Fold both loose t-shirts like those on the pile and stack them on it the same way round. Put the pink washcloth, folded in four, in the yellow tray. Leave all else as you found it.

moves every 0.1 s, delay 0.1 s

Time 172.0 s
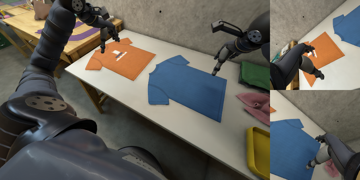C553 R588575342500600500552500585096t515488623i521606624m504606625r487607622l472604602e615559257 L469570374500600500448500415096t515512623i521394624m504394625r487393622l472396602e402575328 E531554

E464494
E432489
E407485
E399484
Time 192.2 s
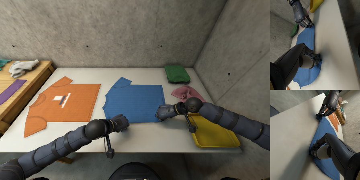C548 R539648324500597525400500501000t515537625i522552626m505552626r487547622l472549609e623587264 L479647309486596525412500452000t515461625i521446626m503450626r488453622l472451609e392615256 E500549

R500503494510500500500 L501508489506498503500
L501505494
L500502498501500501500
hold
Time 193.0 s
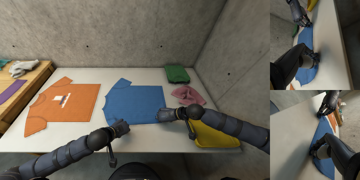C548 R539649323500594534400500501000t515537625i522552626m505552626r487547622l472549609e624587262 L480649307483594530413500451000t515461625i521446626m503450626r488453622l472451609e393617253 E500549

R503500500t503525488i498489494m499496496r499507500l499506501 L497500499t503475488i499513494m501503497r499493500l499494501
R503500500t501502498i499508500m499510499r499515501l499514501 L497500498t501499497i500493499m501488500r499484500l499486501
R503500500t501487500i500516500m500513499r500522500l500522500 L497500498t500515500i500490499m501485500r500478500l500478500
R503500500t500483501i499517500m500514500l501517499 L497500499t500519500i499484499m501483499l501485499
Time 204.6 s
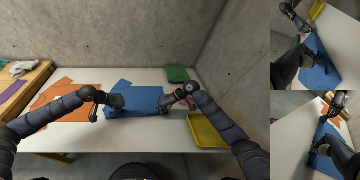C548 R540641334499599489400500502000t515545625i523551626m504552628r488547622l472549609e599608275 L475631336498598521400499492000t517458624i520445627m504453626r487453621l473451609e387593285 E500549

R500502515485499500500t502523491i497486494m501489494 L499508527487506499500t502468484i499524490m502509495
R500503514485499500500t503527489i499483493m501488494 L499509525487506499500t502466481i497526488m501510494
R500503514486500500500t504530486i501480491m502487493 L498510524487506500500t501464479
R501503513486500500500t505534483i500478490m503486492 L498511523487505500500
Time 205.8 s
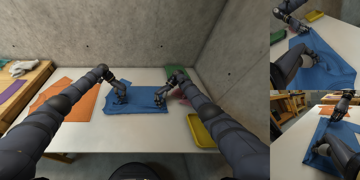C548 R541644346499579438400500501000t515547625i524551626m502553628r488547622l472549609e576596302 L474643360496595469401500512000t518456624i523446627m505453626r487453621l473451609e422588309 E500549

R500499499500500500500i495488495 Lt499484493i497515494m499505497
Ri495488495
Lm500505497
Ri498485494
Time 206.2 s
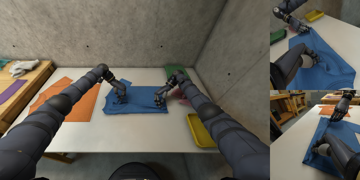C548 R541644346499579438400500501000t515547625i522553626m504553628r488547622l472549609e576596303 L474643360496595469401500511000t518456624i522446627m503454625r487453621l473451609e423588310 E500549

L500501500
R501501500499500500500 L500504504
R503502500498500500500 L500507509
R503503501498500500500 L501509512
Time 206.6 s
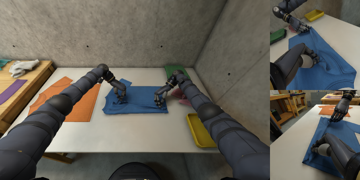C548 R541645346499578437400500501000t516547625i523552626m504553628r488547622l472549609e575596304 L474644362496595469401500511000t518456624i522446627m504454625r487453621l473451609e426587311 E500549

R503503501498500500500 L500509511
L500505506
hold
hold
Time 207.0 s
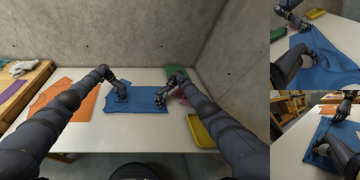C548 R542646346499577436400499501000t516547625i523552626m504553629r488547622l472549609e574594304 L474647365496595469401500511000t518456624i522446627m504454625r487453621l473451609e432585313 E500549

hold
hold
Rt501518493m501489494r500501500 Lt499484494i498514495m501504498
Rt500507497i497494498m500496496r499507500l499506501 Lt499493497i498507497m500497499r500493501l498494501
Rt500490500i499506499m500511499r499515501l498513501 Lt498509500i499492500m500488501r499486501l498484501
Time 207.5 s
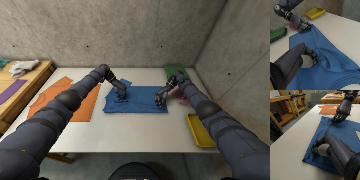C548 R542645346499577436400500501000t516547625i523552626m504553628r488547622l472549609e574594304 L474647365496595469401500511000t518456624i522445627m504453625r487453621l473451609e432585313 E500549

Rt500480500i498515499m501513498r500517500l499520500 Lt497519501i499487499m500479501r500477502l499482501
Rt501481500i500511499m501511497l501517500 Lt497521501i499485500m501480501r500484500l501484499
Rt500484500i499512500m500509498r501508499l501510499 Lt499514500i500490498m500487499r501492499l501492499
Rm500505499r500506500l501504499 Lt500505500i500497499m500495499r501498498l501495499
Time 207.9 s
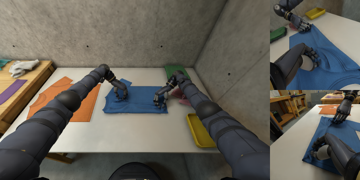C548 R542645346499577436400500501020t516530625i522564625m504566625r487564622l472570610e574594304 L474647365496595469401500511027t515474625i521432626m504433626r487432623l472431610e432585313 E500549

Rt499496500m500502500 Lm500499500
Lr500499500
Ri500501500
hold
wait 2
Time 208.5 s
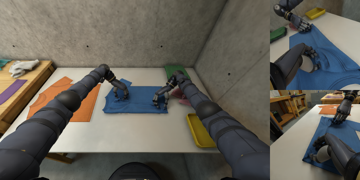C548 R542645346499577436400500501030t515524625i521569626m504569625r487569622l472572609e574594304 L474647365496595469401500511031t515476625i521431625m504430626r487430622l472428609e432585313 E500549

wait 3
L500500501
R500500502501500500500 L500499502501500500500
R501500504503500500500 L500498504502500500500
R501499506506500500500 L499498506504500499500
R501499507509500500500 L500497508505499499500
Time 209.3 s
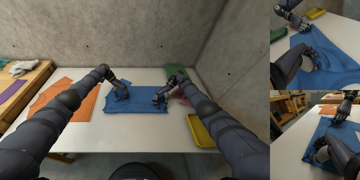C548 R542646348499579438400500501030t515524625i521569626m504569625r487569622l472572609e575594304 L474647366496596471401500511031t515476625i521431625m504430626r487430622l472428609e432585313 E500549

R501499509510500500500 L500497508506499500500
R501499510510500500500 L500496508506499500500
R501497511511500500500 L500495507507498499500
R501494511511501500500 L500492506507498499500
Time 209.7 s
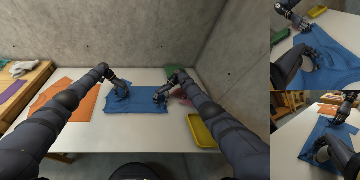C548 R543645352499587451400500501030t515524625i521569626m504569625r487569622l472572609e578595302 L474645370498598480400500510031t515476625i521431625m504430626r487430622l472428609e428585312 E500549

R502489512512501500500 L500488505508498499500
R502485514514501500500 L500485505509498499500e477499494
R502482515515501500500 L500483504510497500500
R502479516515502499500 L500480504511497500500
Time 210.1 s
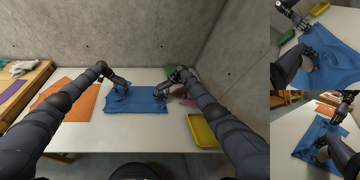C548 R543640359499595468400500502030t515524625i521569626m504569625r487569622l472572609e583595300 L474640373499600492400500507031t515476625i521431625m504430626r487430622l472428609e419585310 E500549

R502476518516502499500 L501478504511496499500
R502477517516501500500 L501479503510496499500
R501486510510501500500 L500487501506498500500
R500496503 L500496500502500500500
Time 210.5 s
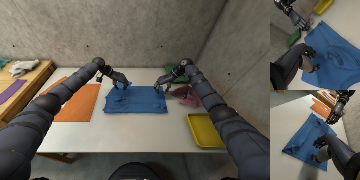C548 R544631367500600491400500504030t515524625i521569626m504569625r487569622l472572609e587595299 L475631375500600508400500501031t515476625i521431625m504430626r487430622l472428609e411585307 E500549

hold
hold
R493507481506500500500 L499507482501500500500
R487513462511500500500 L498513465503500500500
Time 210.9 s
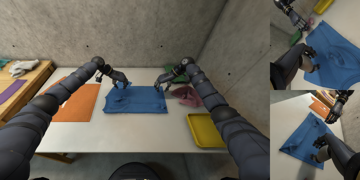C548 R544631366500600492400500505030t515524625i521569626m504569625r487569622l472572609e589597295 L475631375500600509400500501031t515476625i521431625m504430626r487430622l472428609e409586305 E500549

R486515455513500499500 L496515460504500500500
R487514461512500500500 L497513466504500500500
R490516469510500500500 L498516475504500500500
R493517477509500500500 L499517484504500500500
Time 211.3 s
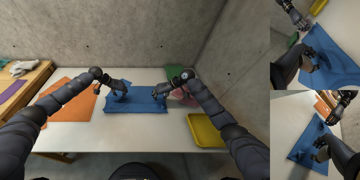C548 R538638350501599511400500505030t515524625i521569626m504569625r487569622l472572609e598608278 L473638360500599515400499501031t515476625i521431625m504430626r487430622l472428609e398592296 E500549

R496517483508500502500 L500518490505500500500
R498518487508500504500 L500518494506500500500
R499516491506500504500 L500516497506500500500
R499513494504500504500 L500512499505500500500
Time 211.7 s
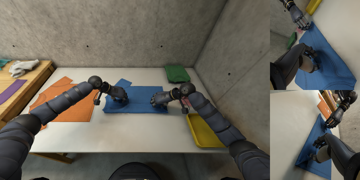C548 R536645343497597523400496505030t515524625i521569626m504569625r487569622l472572609e601612267 L473645356500597522400499501031t515476625i521431625m504430626r487430622l472428609e395596290 E500549

R502508499502500503500 L500507502
R505503503 L500503506
R508501506 L500501511
R511501509 L499500515
